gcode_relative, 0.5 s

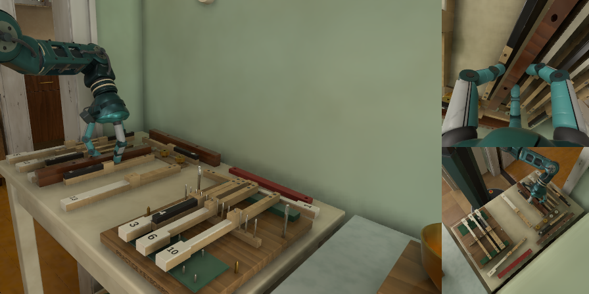R 477 -199 34, 0 0 -100, 64 77 0, 43, tips 0 -30 153, 26 15 152, -26 15 153. Base. Camera -321 -524 358, 94 5 -33, 7 -100 6

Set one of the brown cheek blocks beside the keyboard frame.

G91 G1 X0.0 Y0.0 Z0.0 A0.0 B0.0 C0.0 S21.8
M100 (thumb) 0.0 16.0 -0.2
